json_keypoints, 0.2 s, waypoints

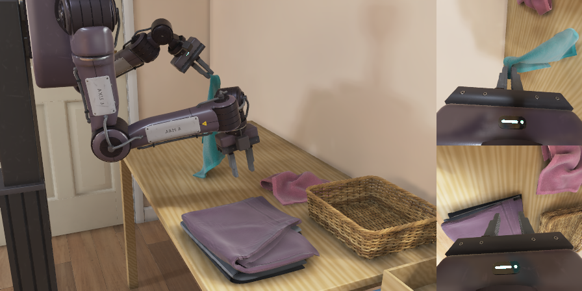R 466 -187 143, 21 0 -98, 98 0 21, 40. L 492 149 357, 74 1 -67, -67 -1 -74, 7. Base. Camera -56 -1254 623, 36 87 -33, 92 -38 1
{"right": {"points": [440.6, -186.6, 259.9, 437.0, -187.1, 136.3, 495.3, -187.2, 149.0]}, "left": {"points": [402.6, 148.1, 437.5, 482.6, 149.1, 347.1, 500.9, 149.4, 367.4]}, "base": [0.0, 0.0, 0.000]}

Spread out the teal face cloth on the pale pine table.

{"right": {"points": [440.6, -186.7, 259.9, 437.0, -187.2, 136.3, 495.3, -187.2, 148.9]}, "left": {"points": [402.4, 148.1, 437.6, 483.3, 149.1, 348.0, 500.1, 149.4, 366.7]}}
